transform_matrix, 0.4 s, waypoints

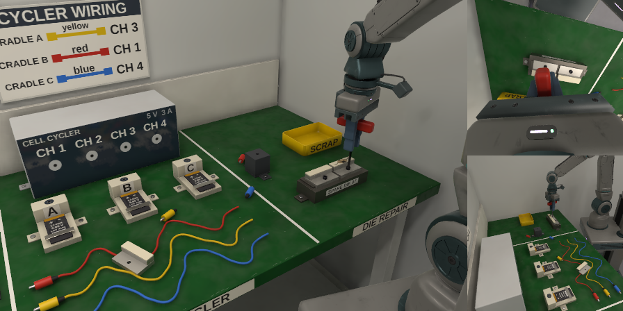R 421 -3 105, 0 1 -100, -57 82 0, 17. Camera -254 433 489, 85 -21 -47, -25 -97 -2
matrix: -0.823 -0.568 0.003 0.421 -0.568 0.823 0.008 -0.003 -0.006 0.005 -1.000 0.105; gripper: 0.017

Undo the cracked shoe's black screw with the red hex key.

matrix: -0.024 -1.000 0.005 0.419 -1.000 0.024 0.002 -0.002 -0.002 -0.005 -1.000 0.105; gripper: 0.000
